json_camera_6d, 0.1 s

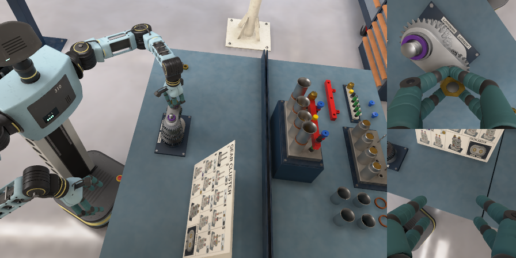R -325 229 974, 47 39 79, 20 83 -53, 70, tips 19 -43 130, 19 43 131, -19 43 131, -19 -42 131. L -89 -120 1327, -3 55 84, -60 -68 42, 0, tips 19 3 128, 19 -9 131, -19 -15 130, -19 16 131. Base. Camera 2113, 3 -55 -83
{"right": {"position": [-0.325, 0.229, 0.974], "rotation": [0.862, -0.403, -0.307, 0.199, 0.826, -0.527], "gripper": 0.070, "thumb": [0.019, -0.043, 0.130], "index": [0.019, 0.043, 0.131], "middle": [-0.019, 0.043, 0.131], "ring": [-0.019, -0.042, 0.131]}, "left": {"position": [-0.089, -0.120, 1.327], "rotation": [-0.797, 0.491, -0.352, -0.603, -0.677, 0.422], "gripper": 0.000, "thumb": [0.019, 0.003, 0.128], "index": [0.019, -0.009, 0.131], "middle": [-0.019, -0.015, 0.130], "ring": [-0.019, 0.016, 0.131]}, "base": [0.000, 0.000, 0.000]}

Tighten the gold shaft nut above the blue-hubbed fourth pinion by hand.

{"right": {"position": [-0.324, 0.229, 0.974], "rotation": [0.863, -0.403, -0.306, 0.199, 0.826, -0.527], "gripper": 0.070, "thumb": [0.019, -0.044, 0.130], "index": [0.019, 0.044, 0.131], "middle": [-0.019, 0.042, 0.131], "ring": [-0.019, -0.044, 0.131]}, "left": {"position": [-0.087, -0.122, 1.327], "rotation": [-0.999, 0.000, -0.035, -0.020, -0.836, 0.548], "gripper": 0.000, "thumb": [0.018, -0.004, 0.124], "index": [0.019, 0.009, 0.121], "middle": [-0.019, 0.001, 0.123], "ring": [-0.019, -0.004, 0.122]}, "base": [0.000, 0.000, 0.000]}
